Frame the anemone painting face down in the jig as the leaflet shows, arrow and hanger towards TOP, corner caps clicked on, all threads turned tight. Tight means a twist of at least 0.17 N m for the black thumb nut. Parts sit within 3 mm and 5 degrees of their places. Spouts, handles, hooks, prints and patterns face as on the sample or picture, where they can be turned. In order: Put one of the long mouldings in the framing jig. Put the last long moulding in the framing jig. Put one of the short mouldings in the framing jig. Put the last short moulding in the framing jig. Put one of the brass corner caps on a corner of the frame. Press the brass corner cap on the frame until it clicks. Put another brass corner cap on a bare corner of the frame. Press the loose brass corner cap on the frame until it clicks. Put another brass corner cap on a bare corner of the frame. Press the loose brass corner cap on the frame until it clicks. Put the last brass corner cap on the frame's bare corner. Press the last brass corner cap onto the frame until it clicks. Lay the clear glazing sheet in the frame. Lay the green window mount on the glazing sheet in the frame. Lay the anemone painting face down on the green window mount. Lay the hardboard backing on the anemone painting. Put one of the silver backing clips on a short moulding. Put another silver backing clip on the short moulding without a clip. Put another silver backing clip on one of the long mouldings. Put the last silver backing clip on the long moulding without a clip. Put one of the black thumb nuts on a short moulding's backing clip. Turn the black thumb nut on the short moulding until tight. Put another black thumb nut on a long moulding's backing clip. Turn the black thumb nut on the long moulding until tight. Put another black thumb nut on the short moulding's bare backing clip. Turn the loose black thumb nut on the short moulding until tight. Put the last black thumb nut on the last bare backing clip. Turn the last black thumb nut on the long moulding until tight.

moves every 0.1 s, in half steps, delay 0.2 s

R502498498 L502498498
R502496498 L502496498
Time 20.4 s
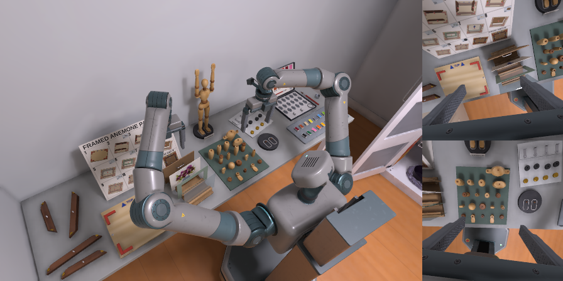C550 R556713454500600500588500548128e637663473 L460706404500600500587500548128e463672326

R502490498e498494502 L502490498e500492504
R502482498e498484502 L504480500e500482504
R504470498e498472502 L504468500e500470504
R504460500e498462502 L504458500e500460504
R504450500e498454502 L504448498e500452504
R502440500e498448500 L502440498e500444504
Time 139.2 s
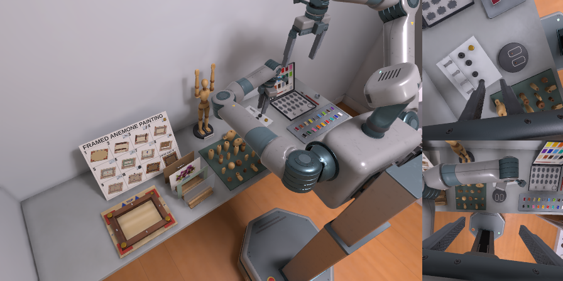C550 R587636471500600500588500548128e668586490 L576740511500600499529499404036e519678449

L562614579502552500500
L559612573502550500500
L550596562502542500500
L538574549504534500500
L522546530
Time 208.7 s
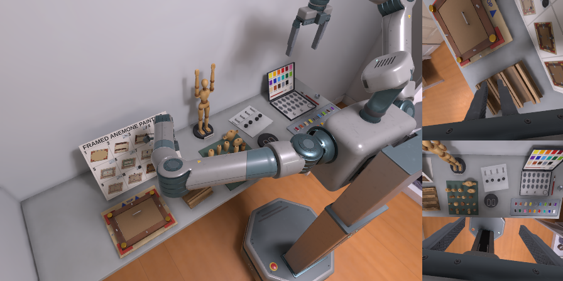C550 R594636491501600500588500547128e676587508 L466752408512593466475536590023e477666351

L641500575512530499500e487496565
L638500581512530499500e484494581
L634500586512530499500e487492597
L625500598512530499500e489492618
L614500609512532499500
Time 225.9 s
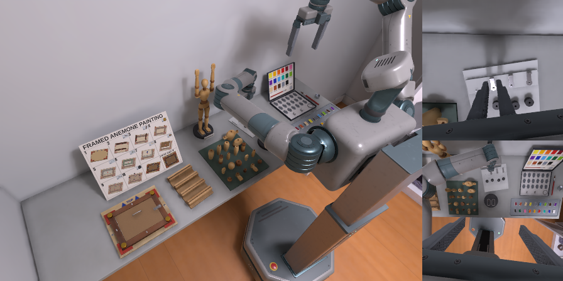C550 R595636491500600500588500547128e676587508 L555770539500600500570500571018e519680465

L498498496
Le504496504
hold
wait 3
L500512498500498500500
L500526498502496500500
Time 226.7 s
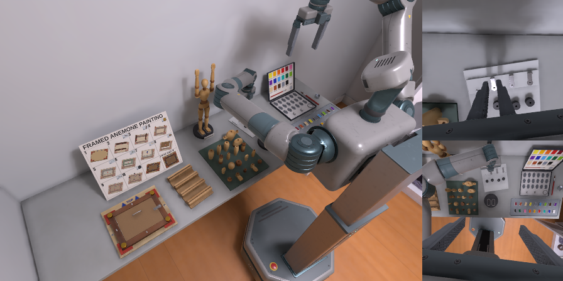C550 R595636491500600500588500547128e676587508 L554770539500600500570500571018e519679465

L500540498500494500500
L500542498500494500500
L500538498
L500532498
hold
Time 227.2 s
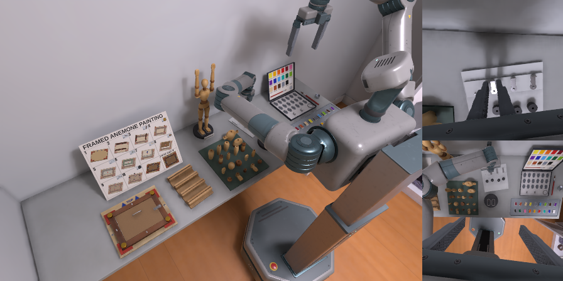C550 R595636491500600500588500547128e676587508 L554776539500600500568500573018e520682465

L500510498
hold
hold
L500500498502500500482
hold
L500500498
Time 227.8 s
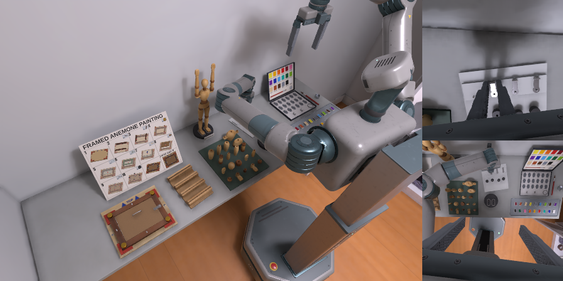C550 R595636491500600500588500547128e676587508 L554779539500600500568500573018e521685465

hold
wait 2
L500476498
L502450494
L516426477e480450497
L534416452e469444488
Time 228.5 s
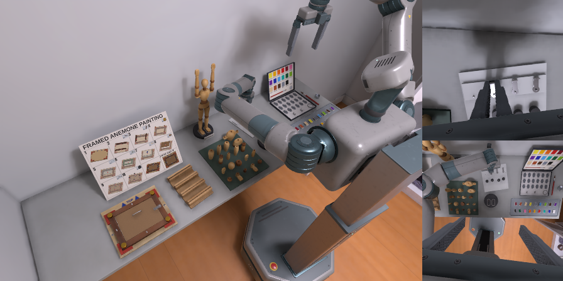C550 R595636491500600499588500547128e676587508 L554778539500600500568500573011e521685465

L554422422e465444483
L566430401498500500500
L575436387
L571436383498502500500
L545424385498508500500
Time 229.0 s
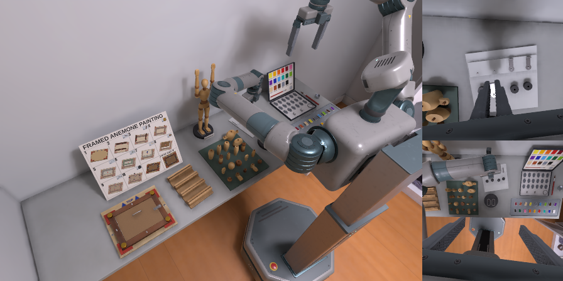C550 R595636491500600499588500547128e676587508 L562764528499600501568499573011e514674462

L510410392498516500500
L471402402498524500500e436436439
L441404405496528500500e426438422
L419422404496532500500e421446408
L405442401498534500500e418462394
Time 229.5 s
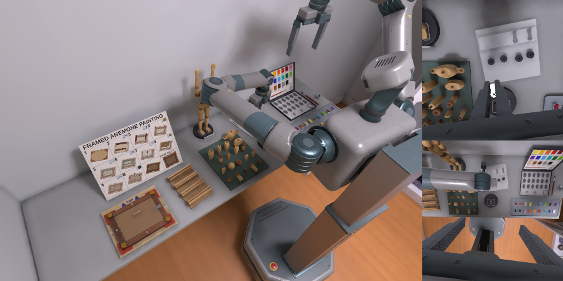C550 R595636491500600499588500547128e676587508 L567748507499600501574500567011e505665454

L398466396498534500500e417478381
L394482394498534500500e417494371
L392492392498532500500e422502364
L392496392498532500500e430502358
L392498390498532500500e439506353
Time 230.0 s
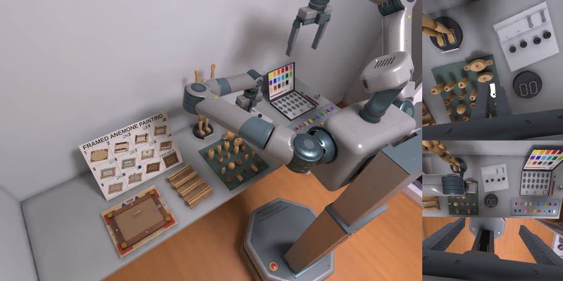C550 R595636491500600499588500547128e676587508 L548739488500600501587500549011e489657433

L392500390498532502500e445506345
L392498392498532502500e456504344
L394498392500532502500
L394498392500530502500
L394498392500530500500
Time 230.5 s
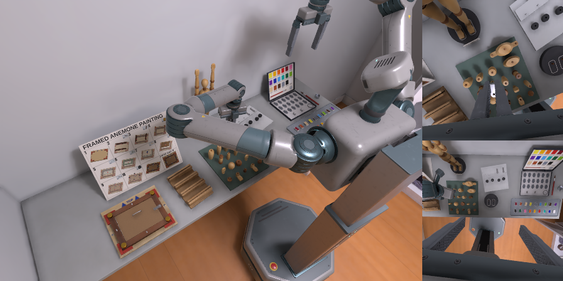C550 R594636491500600500588500547128e676587508 L527739467500600500596500529011e477658403

L394498392498530500500
L394498392498532502500
L394498392498532502500
L394498392500532502500e523514353
L394498392500532502500
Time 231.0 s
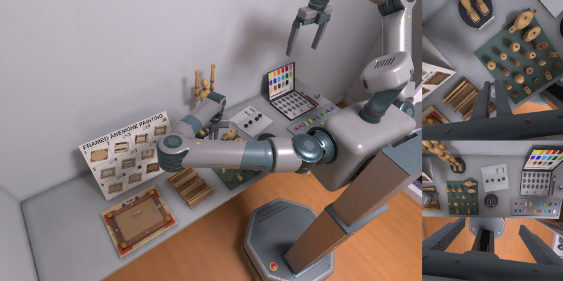C550 R594636491500600500588500547128e676587508 L506739446500600500600499509011e474661370

L394498392500532502500
L394498392500532502500
L394498394500532502500
L394498394498532502500
L392498392498532502500
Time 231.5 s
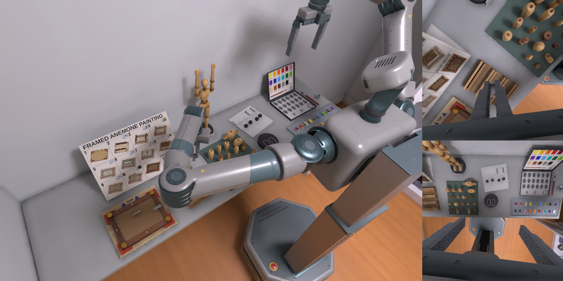C550 R594636491500600500588500547128e676587508 L485739425500600501599500487011e480664342

L392496392498532502500
L392496392500532502500e541518431
L394498392500532502500
L394498392500532502500
L394498392500532502500
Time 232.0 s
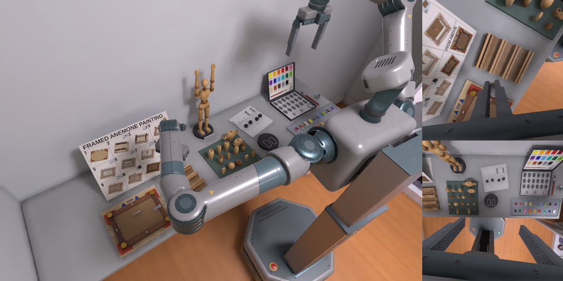C550 R594636491500600500588500547128e676587508 L463739404501600500594500466011e488667324

L394498392500532502500
L394500392500532502500e513508481
L394506394498534502500e509508489
L396520396498534502500
L399536398498534502500
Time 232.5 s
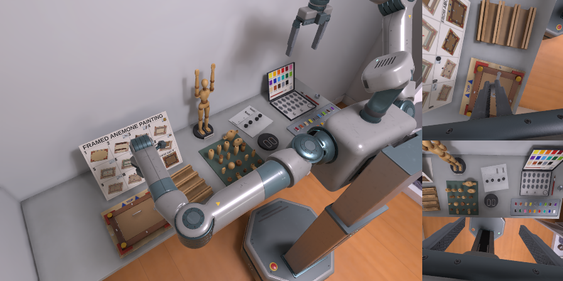C550 R594636491500600500588500547128e676587508 L442739383501600501585500447011e494669315

L405558405500534502500
L410576413500534504500
L420592420500534504500
L427596428500532504500
L440586441500526504500
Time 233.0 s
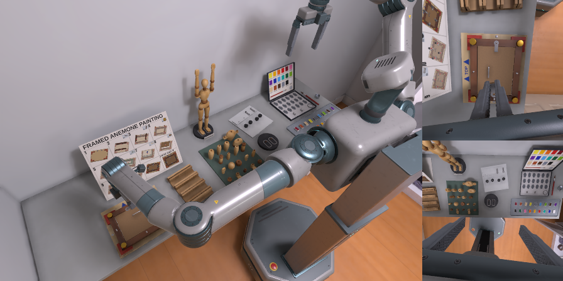C550 R594636491500600500588500547128e676587508 L423749364501600501571499429011e493670316

L453566454500520504500
L472540472
hold
L496504494
L500500498500502500500
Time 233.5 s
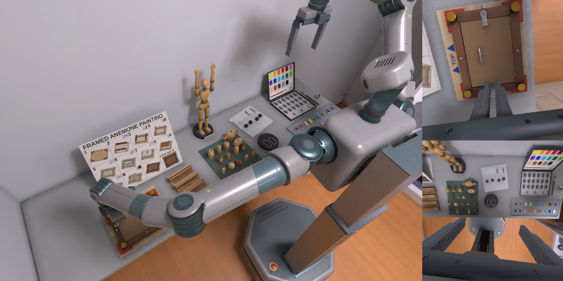C550 R594636491500600500588500547128e676587508 L413764354500600501559500419011e489669323

hold
L502498500
hold
hold
hold
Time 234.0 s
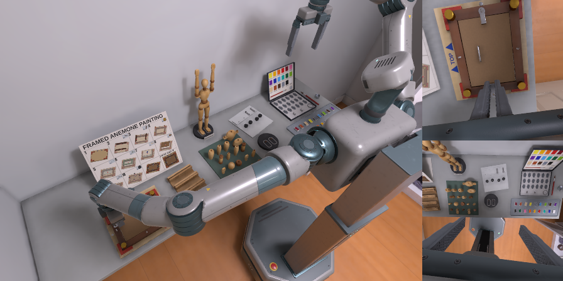C550 R594636491500600500588500547128e676587508 L413765353500600500558500419011e488669324

L504496500
L506494502
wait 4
L496514496
L493530491
L491540491
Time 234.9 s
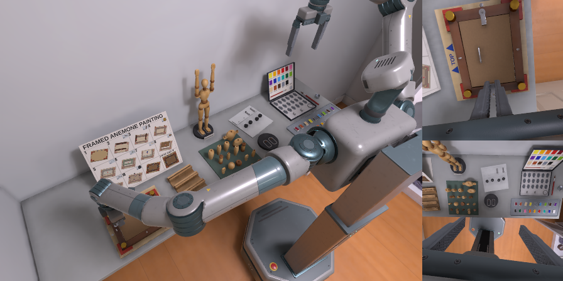C550 R594636491500600500588500547128e676587508 L413764354500600500558500419011e488669324

L494540494
L498536496
L502532498
hold
L504510498
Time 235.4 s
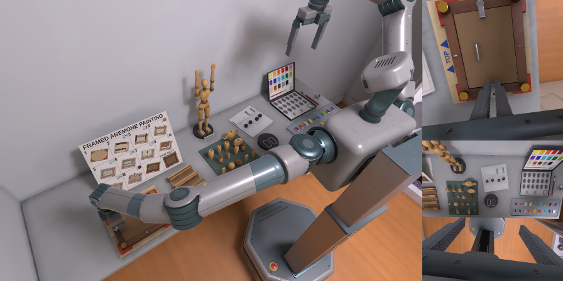C550 R594636491500600500588500547128e676587508 L411771352501600500558500419011e486669328

L502502500500500502500
hold
hold
hold
L504502500
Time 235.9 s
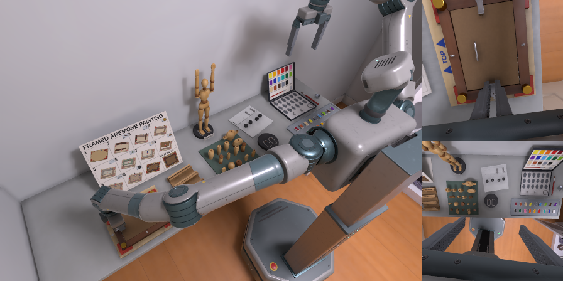C550 R594636491500600500588500547128e676587508 L411774352500600500558500419011e485669330

L504506500
L504506500
L502504500500500500513
hold
hold
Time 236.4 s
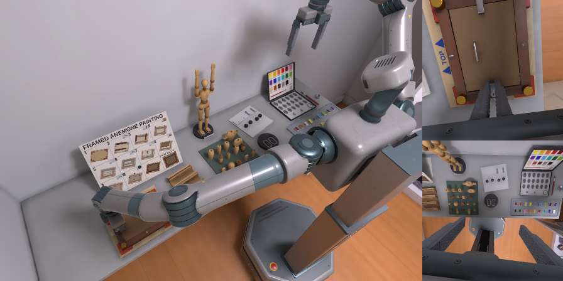C550 R594636491500600500588500547128e676587508 L411776352500600500558500419014e485670330

hold
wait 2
L504470498
L506444502
L519412519500494500500
L535394539500486500497
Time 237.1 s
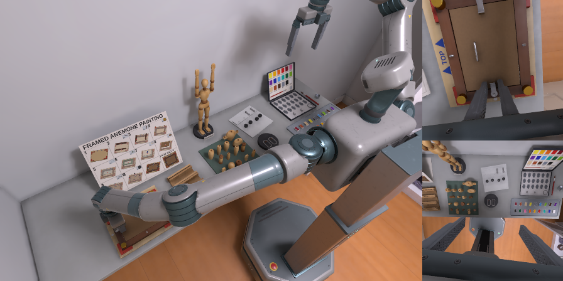C550 R594636491501600500588500547128e676587508 L411775352500600500558500419024e485670330

L550384556500480500500
L559380569500476500500
L563380575500474500500
L566382579500472500500
L570388583500472498500
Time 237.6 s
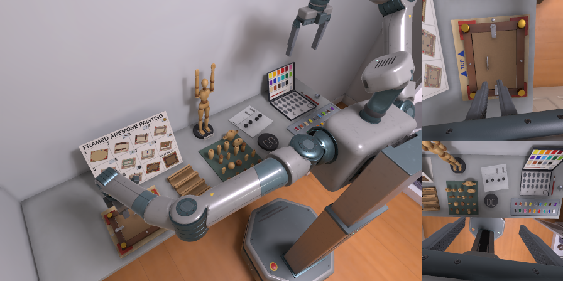C550 R595636491501600500588500547128e676587508 L418755361499600500566501425021e491668320

L574396588500472498497
L581410596500472498500
L586426605500472498500
L594448611500472498500
L596468615500472498500
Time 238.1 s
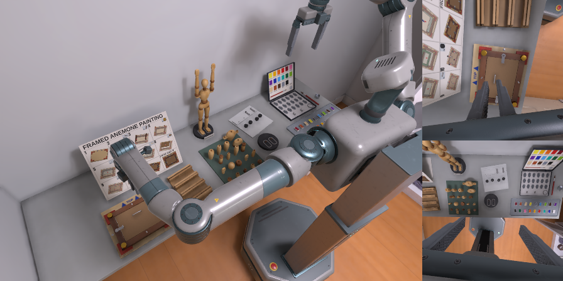C550 R594636491501600500588500547128e676587508 L432734379499600500579501439018e492667317

L599484620500472498500
L599492620500472498500
L599496620500472498500
L599498620502472498500
L599498620502472498500
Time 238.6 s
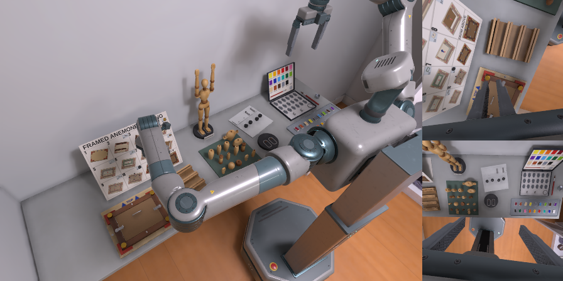C550 R594636491501600500588500547128e676587508 L449729402499600500589500455018e488666324

L601498620502472498500
Re494502502 L599496620500472498500e463488597
L599496620500474500500e464484606
L599496620500474500500e465482614
L599496620502474500500e471482620
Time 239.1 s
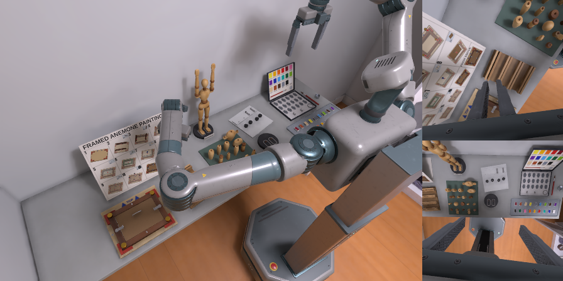C550 R594636491501600500588500547128e676587508 L468729425500600500596500473018e481664339

L599498618502472500500e475486624
L599498618502472498500e482484635
L599498620500472498500
L599498620500472498500
L599496620500472500500
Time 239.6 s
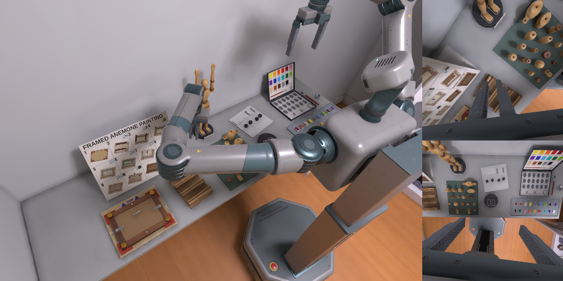C550 R594636491500600500588500547128e676587508 L486729449500600500600500491018e475661362

L599496620502474500500
L599498620502474500500
L599498620502474500500
L599498620502472500500e533492649
L599498620502472500500e543490650
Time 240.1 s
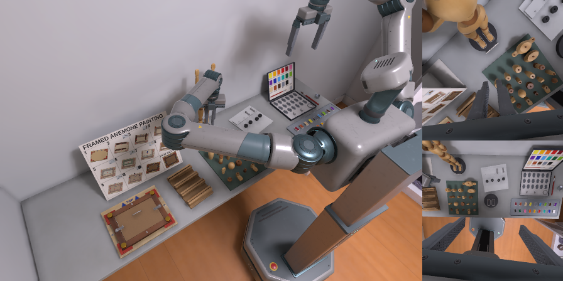C550 R594636491501600500588500547128e676588508 L505729473500600500600500509018e475659391

L599496620502472500500e549490644
L599498620502474500500e558492641
L599498620502474500500
L597502620502472500500
L597512618502472500500
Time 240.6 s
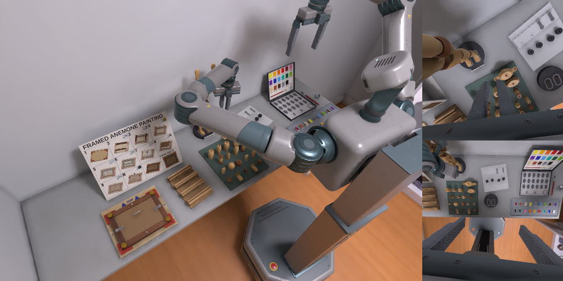C550 R594636491500600500588500547128e676587508 L523729497500600500596500527018e482657419

L596526615502472500500
L592548609502472500500
L587566603502472500500e588542607
L579586594502472500500e587550595
L572600588502472500500e586558583
